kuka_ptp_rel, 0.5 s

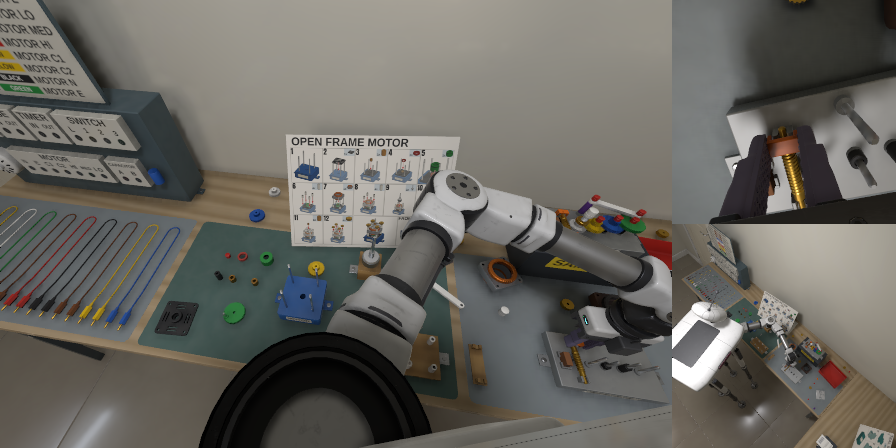R joints 35 86 99 90 94 81 -108, 334 -542 49, -1 0 -100, -30 -95 0, 22. Torso joints 683. Base. Head -9 52. Camera 244 -11 668, 61 -9 -79, -15 -99 0

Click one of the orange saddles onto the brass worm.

PTP_REL {A1 0.52, A2 -1.45, A3 1.28, A4 -1.22, A5 1.18, A6 -1.31, A7 0.37}
GRIP(0.5)
